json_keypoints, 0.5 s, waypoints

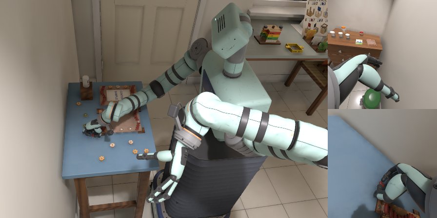R 569 -96 -3, 0 0 -100, 97 -25 0, 5, tips 16 26 90, 15 51 91, 6 36 62. L 425 413 478, 83 -2 -55, 16 -95 28, 81, tips 13 10 103, 18 -89 104, 3 -89 105. Base. Camera 512 721 1023, -22 -67 -71, -98 17 13
{"right": {"points": [569.1, -96.3, 116.8, 557.3, -92.9, -3.3, 581.3, -99.0, -3.2], "thumb": [15.9, 26.4, 90.0], "index": [15.0, 51.3, 90.8], "middle": [5.6, 36.4, 62.2]}, "left": {"points": [325.1, 415.8, 544.0, 433.1, 365.3, 492.0, 417.3, 460.6, 463.9], "thumb": [12.7, 10.3, 103.3], "index": [17.8, -89.0, 104.3], "middle": [3.4, -89.5, 105.3]}, "base": [0.0, 0.0, 0.000]}

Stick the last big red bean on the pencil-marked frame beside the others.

{"right": {"points": [568.7, -97.6, 114.2, 559.2, -95.0, -5.8, 578.6, -99.9, -5.8], "thumb": [15.1, 29.7, 89.4], "index": [15.6, 45.4, 90.2], "middle": [5.5, 36.5, 62.0]}, "left": {"points": [325.0, 415.3, 544.2, 433.1, 365.0, 492.1, 417.2, 460.3, 464.2]}}
